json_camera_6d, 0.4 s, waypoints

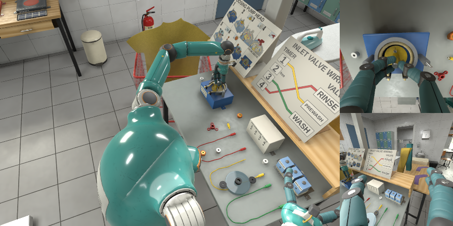R 396 206 638, 67 -52 53, 75 47 -47, 126, tips 0 -75 146, 12 74 147, -12 74 147. L 284 -179 1366, -1 63 77, 28 75 -61, 5, tips 0 12 145, 12 -9 146, -12 -11 147. Base. Camera 1050, -1 -65 -76
{"right": {"position": [0.396, 0.206, 0.638], "rotation": [0.007, -0.707, -0.707, 0.747, 0.474, -0.467], "gripper": 0.126, "thumb": [0.000, -0.075, 0.146], "index": [0.012, 0.074, 0.147], "middle": [-0.012, 0.074, 0.147]}, "left": {"position": [0.284, -0.179, 1.366], "rotation": [0.961, -0.207, 0.185, 0.277, 0.746, -0.605], "gripper": 0.005, "thumb": [0.000, 0.012, 0.145], "index": [0.012, -0.009, 0.146], "middle": [-0.012, -0.011, 0.147]}, "base": [0.000, 0.000, 0.000]}

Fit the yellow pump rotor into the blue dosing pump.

{"right": {"position": [0.396, 0.205, 0.639], "rotation": [0.006, -0.707, -0.707, 0.747, 0.474, -0.467], "gripper": 0.126, "thumb": [0.000, -0.075, 0.146], "index": [0.012, 0.074, 0.147], "middle": [-0.012, 0.074, 0.147]}, "left": {"position": [0.283, -0.189, 1.354], "rotation": [0.961, -0.207, 0.184, 0.277, 0.746, -0.606], "gripper": 0.027, "thumb": [0.000, 0.023, 0.145], "index": [0.012, -0.022, 0.146], "middle": [-0.012, -0.023, 0.147]}, "base": [0.000, 0.000, 0.000]}
